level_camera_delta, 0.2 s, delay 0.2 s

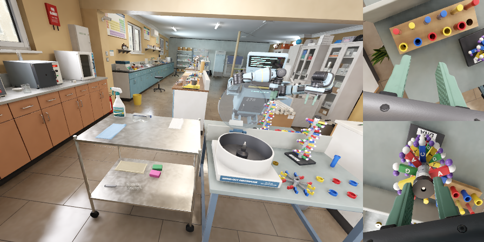R 792 288 1254, 1 100 0, 90 -1 45, 29. L 1012 284 1135, -16 97 -19, -77 0 64, 36. Base. Camera 618, 2 40 92, 100 -6 0

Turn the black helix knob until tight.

R500500500500504500471 L500500500 B500500500
